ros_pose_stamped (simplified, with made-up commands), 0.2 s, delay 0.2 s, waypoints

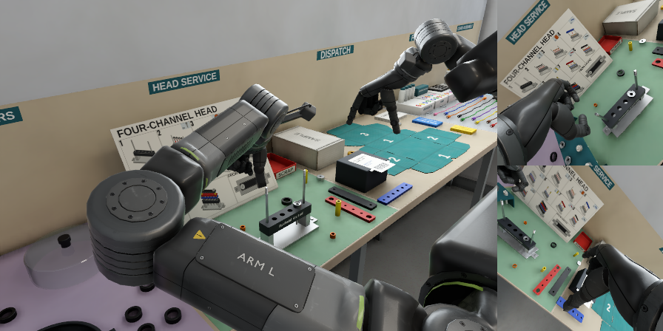R 442 -270 1098, 0 0 -100, 98 18 0, 72, tips 15 -12 123, 15 105 124, 6 44 75, -10 40 66, -21 39 60. L 529 40 1025, 1 -6 -100, -95 31 -3, 17, tips 17 -24 107, 17 -69 108, 6 -44 74, -10 -40 66, -21 -39 59. Base. Camera -2 487 1390, 70 -57 -43, -65 -76 -4
right_pose: {position: {x: 0.4424, y: -0.2698, z: 1.0980}, orientation: {x: -0.641, y: -0.768, z: -0.001, w: 0.000}}
right_gripper: {position: 0.0718}
right_thumb: {thumb_x: 0.0151, thumb_y: -0.0123, thumb_z: 0.1230}
right_index: {index_x: 0.0151, index_y: 0.1054, index_z: 0.1237}
right_middle: {middle_x: 0.0062, middle_y: 0.0436, middle_z: 0.0746}
right_ring: {ring_x: -0.0100, ring_y: 0.0398, ring_z: 0.0664}
right_little: {little_x: -0.0215, little_y: 0.0389, little_z: 0.0596}
left_pose: {position: {x: 0.5292, y: 0.0402, z: 1.0247}, orientation: {x: 0.585, y: -0.810, z: 0.027, w: 0.013}}
left_gripper: {position: 0.0169}
left_thumb: {thumb_x: 0.0173, thumb_y: -0.0245, thumb_z: 0.1068}
left_index: {index_x: 0.0174, index_y: -0.0693, index_z: 0.1078}
left_middle: {middle_x: 0.0062, middle_y: -0.0435, middle_z: 0.0740}
left_ring: {ring_x: -0.0096, ring_y: -0.0404, ring_z: 0.0659}
left_little: {little_x: -0.0210, little_y: -0.0390, little_z: 0.0592}
base: {forward: 0.0000, left: 0.0000, turn_left: 0.000}

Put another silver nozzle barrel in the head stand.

right_pose: {position: {x: 0.4422, y: -0.2692, z: 1.0980}, orientation: {x: -0.640, y: -0.768, z: 0.000, w: -0.001}}
right_gripper: {position: 0.0719}
right_thumb: {thumb_x: 0.0149, thumb_y: -0.0120, thumb_z: 0.1231}
right_index: {index_x: 0.0154, index_y: 0.1056, index_z: 0.1242}
right_middle: {middle_x: 0.0063, middle_y: 0.0434, middle_z: 0.0749}
right_ring: {ring_x: -0.0099, ring_y: 0.0398, ring_z: 0.0672}
right_little: {little_x: -0.0209, little_y: 0.0389, little_z: 0.0600}
left_pose: {position: {x: 0.5553, y: 0.1725, z: 0.9748}, orientation: {x: 0.525, y: -0.851, z: 0.002, w: -0.001}}
left_gripper: {position: 0.0178}
left_thumb: {thumb_x: 0.0166, thumb_y: -0.0237, thumb_z: 0.1067}
left_index: {index_x: 0.0174, index_y: -0.0696, index_z: 0.1082}
left_middle: {middle_x: 0.0063, middle_y: -0.0436, middle_z: 0.0738}
left_ring: {ring_x: -0.0097, ring_y: -0.0406, ring_z: 0.0652}
left_little: {little_x: -0.0216, little_y: -0.0399, little_z: 0.0585}
base: {forward: -0.0001, left: -0.0004, turn_left: 0.000}
